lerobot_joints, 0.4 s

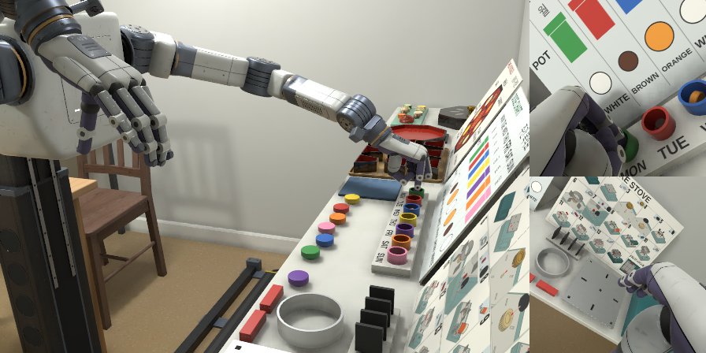R joints 86 80 -59 126 -101 86 -136, 460 -333 301, 0 0 -100, 100 0 0, 96, tips 15 -12 123, 21 106 124, 4 106 125, -13 107 122, -28 104 102. L joints 67 45 -80 71 44 -37 45, 740 316 35, 21 0 -98, -98 0 -21, 0, tips 21 -44 81, 17 -47 124, 6 -44 74, -10 -40 66, -22 -39 59. Torso joints 687. Base. Camera 848 -796 459, -38 87 -33, 92 38 -5
{"right_j1.pos": 85.5, "right_j2.pos": 79.9, "right_j3.pos": -58.7, "right_j4.pos": 125.7, "right_j5.pos": -101.1, "right_j6.pos": 86.0, "right_j7.pos": -135.8, "right_grip.pos": 100, "right_thumb_x.pos": 15.0, "right_thumb_y.pos": -12.0, "right_thumb_z.pos": 123.1, "right_index_x.pos": 21.1, "right_index_y.pos": 105.7, "right_index_z.pos": 124.2, "right_middle_x.pos": 4.0, "right_middle_y.pos": 106.3, "right_middle_z.pos": 125.3, "right_ring_x.pos": -12.5, "right_ring_y.pos": 106.7, "right_ring_z.pos": 121.6, "right_little_x.pos": -28.1, "right_little_y.pos": 104.4, "right_little_z.pos": 102.2, "left_j1.pos": 66.9, "left_j2.pos": 44.8, "left_j3.pos": -79.9, "left_j4.pos": 70.7, "left_j5.pos": 43.7, "left_j6.pos": -37.1, "left_j7.pos": 44.8, "left_grip.pos": 0, "left_thumb_x.pos": 21.2, "left_thumb_y.pos": -44.1, "left_thumb_z.pos": 80.6, "left_index_x.pos": 17.3, "left_index_y.pos": -47.4, "left_index_z.pos": 124.3, "left_middle_x.pos": 6.2, "left_middle_y.pos": -43.6, "left_middle_z.pos": 74.4, "left_ring_x.pos": -10.0, "left_ring_y.pos": -40.0, "left_ring_z.pos": 66.4, "left_little_x.pos": -22.5, "left_little_y.pos": -38.7, "left_little_z.pos": 59.3, "t1.pos": 686.5, "forward.pos": 0.0, "left.pos": 0.0, "turn_left.pos": 0.0}

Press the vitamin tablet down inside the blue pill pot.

{"right_j1.pos": 85.5, "right_j2.pos": 79.9, "right_j3.pos": -58.7, "right_j4.pos": 125.7, "right_j5.pos": -101.1, "right_j6.pos": 86.1, "right_j7.pos": -135.7, "right_grip.pos": 100, "right_thumb_x.pos": 14.9, "right_thumb_y.pos": -12.0, "right_thumb_z.pos": 123.1, "right_index_x.pos": 21.1, "right_index_y.pos": 105.6, "right_index_z.pos": 124.3, "right_middle_x.pos": 3.9, "right_middle_y.pos": 106.3, "right_middle_z.pos": 125.3, "right_ring_x.pos": -12.6, "right_ring_y.pos": 106.7, "right_ring_z.pos": 121.6, "right_little_x.pos": -28.1, "right_little_y.pos": 104.3, "right_little_z.pos": 102.2, "left_j1.pos": 66.3, "left_j2.pos": 44.6, "left_j3.pos": -79.5, "left_j4.pos": 69.6, "left_j5.pos": 43.0, "left_j6.pos": -35.6, "left_j7.pos": 44.9, "left_grip.pos": 0, "left_thumb_x.pos": 21.2, "left_thumb_y.pos": -44.0, "left_thumb_z.pos": 80.5, "left_index_x.pos": 17.3, "left_index_y.pos": -47.1, "left_index_z.pos": 123.8, "left_middle_x.pos": 6.1, "left_middle_y.pos": -43.2, "left_middle_z.pos": 75.0, "left_ring_x.pos": -10.0, "left_ring_y.pos": -39.9, "left_ring_z.pos": 66.3, "left_little_x.pos": -22.4, "left_little_y.pos": -37.8, "left_little_z.pos": 60.0, "t1.pos": 686.5, "forward.pos": 0.0, "left.pos": 0.2, "turn_left.pos": 0.0}
